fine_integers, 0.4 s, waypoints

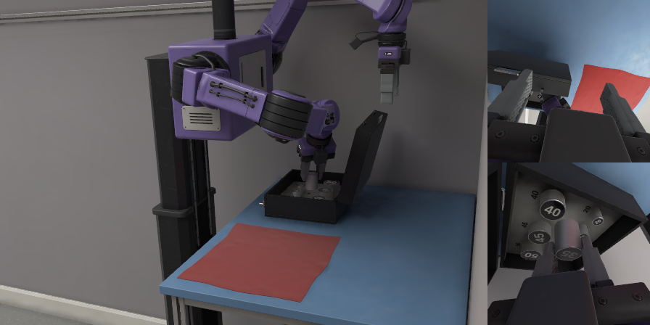R 276 44 126, -25 35 -90, -82 -57 1, 34. L 492 2 363, 0 0 -100, 0 -100 0, 94. Base. Camera 667 -1396 608, -37 89 -28, 93 37 -5
27595,4421,12572,-25504,13442,5794,3435,49243,190,36349,-31408,9,7,9400,0,0,0

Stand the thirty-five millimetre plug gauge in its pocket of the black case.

22359,17421,10174,-28173,8490,6510,2434,49218,216,36360,-31420,9,4,9400,-3,0,1
